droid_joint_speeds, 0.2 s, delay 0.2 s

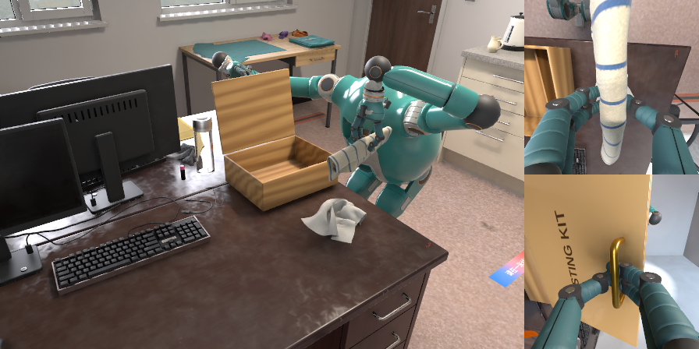R joints 68 79 0 85 150 -85 -55, 502 -256 329, -1 98 -19, 0 19 98, 0, tips 0 0 142, 12 1 145, -12 2 144. L joints 155 92 -89 116 -56 103 149, 403 257 264, 1 -1 -100, 0 100 -1, 23, tips 0 22 145, 12 -19 147, -12 -16 147. Torso joints 323. Base. Camera 1295 1003 810, -48 -71 -51, -83 56 1

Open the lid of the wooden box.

[-0.03, -0.12, 0.15, -0.05, -0.10, -0.10, 0.08, 1.00, 0.000, 0.000, 0.000, 0.000, 0.000, 0.000, 0.000, 0.000, 0.000, 0.00, 0.00, 0.00, 0.00, 0.00, 0.00, 0.00, 0.93, 0.000, 0.000, 0.000, 0.000, 0.000, 0.000, 0.000, 0.000, 0.000, 0.001, 0.000, 0.000, 0.00]
